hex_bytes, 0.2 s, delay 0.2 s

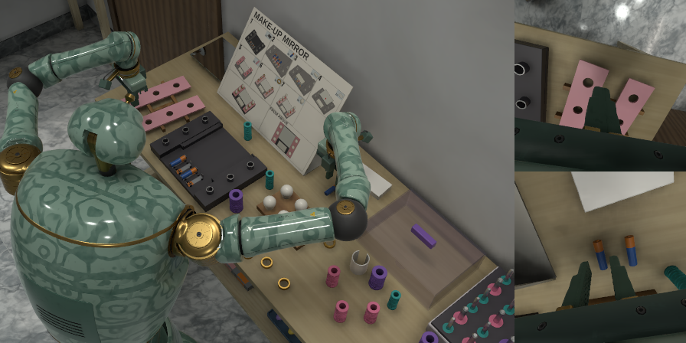R 214 1383 1041, 0 100 -1, 64 -1 -77, 26. L -354 1332 1281, -1 100 0, -62 0 79, 0. Base. Camera 1438, 0 79 61, 100 0 0

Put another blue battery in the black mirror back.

807802857800800800C2E800800800800800800FEE800800800
